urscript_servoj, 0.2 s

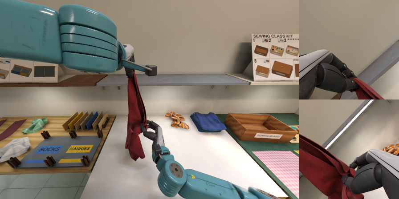R joints 48 22 -70 120 -34 -65 160, 517 38 1046, 56 83 0, 83 -56 -1, 0, tips 22 51 119, 21 74 126, 5 43 107. L joints 148 27 -105 116 56 -79 97, 533 68 1286, 64 1 -77, -77 -1 -64, 0, tips 16 -42 125, 22 -53 126, 3 -46 125. Torso joints 283. Base. Head 0 28. Camera 169 0 1367, 89 0 -46, 0 -100 0
servoj([0.8367, 0.3869, -1.2231, 2.0957, -0.5907, -1.1340, 2.7971]) # right
rq_move(255) # right
set_thumb([0.022, 0.051, 0.119]) # right
set_index([0.021, 0.074, 0.126]) # right
set_middle([0.005, 0.043, 0.107]) # right
servoj([2.5866, 0.4650, -1.8300, 2.0324, 0.9696, -1.3812, 1.6898]) # left
rq_move(255) # left
set_thumb([0.016, -0.042, 0.125]) # left
set_index([0.022, -0.053, 0.126]) # left
set_middle([0.003, -0.046, 0.125]) # left
set_torso([0.283])
set_base([0.000, 0.000, 0.0000])
set_head([-0.0007, 0.4803])

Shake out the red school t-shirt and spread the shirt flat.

set_thumb([0.017, 0.058, 0.116]) # right
set_index([0.021, 0.073, 0.126]) # right
set_middle([0.005, 0.036, 0.101]) # right
servoj([2.5868, 0.4647, -1.8294, 2.0319, 0.9707, -1.3813, 1.6892]) # left
set_thumb([0.019, -0.074, 0.109]) # left
set_index([0.019, -0.030, 0.115]) # left
set_middle([0.005, -0.036, 0.119]) # left
